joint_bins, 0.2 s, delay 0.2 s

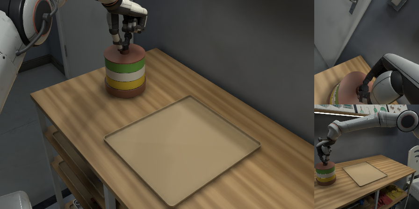R joints -53 55 50 -30 46 15, 591 674 930, 3 -1 -100, 80 60 2, 11, tips 24 43 176, 23 86 178, 9 64 89, -15 61 80, -31 59 73. Torso joints 501. Camera 225 -346 1499, 35 71 -61, 91 -42 3

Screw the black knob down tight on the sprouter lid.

126 130 125 115 135 146 0 128 128 128 128 128 128 128 128 128 128 128 128 128 128 128 128
